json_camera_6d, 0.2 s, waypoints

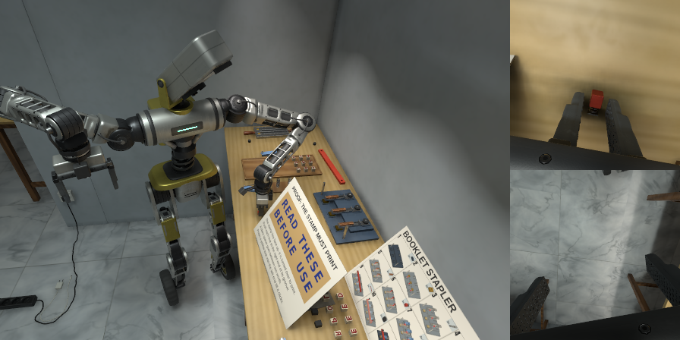R -443 56 847, -3 78 63, 88 -28 39, 110. L 25 178 1361, -4 78 62, -3 -63 78, 26. Base. Camera 1009, 4 -78 -63
{"right": {"position": [-0.443, 0.056, 0.847], "rotation": [-0.479, -0.562, 0.674, 0.877, -0.276, 0.393], "gripper": 0.110}, "left": {"position": [0.025, 0.178, 1.361], "rotation": [-0.999, -0.012, -0.046, -0.029, -0.626, 0.780], "gripper": 0.026}, "base": [0.000, 0.000, 0.000]}

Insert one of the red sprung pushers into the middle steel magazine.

{"right": {"position": [-0.443, 0.056, 0.847], "rotation": [-0.479, -0.562, 0.674, 0.877, -0.276, 0.393], "gripper": 0.110}, "left": {"position": [0.025, 0.178, 1.361], "rotation": [-0.999, -0.012, -0.047, -0.029, -0.626, 0.780], "gripper": 0.019}, "base": [0.000, 0.000, 0.000]}
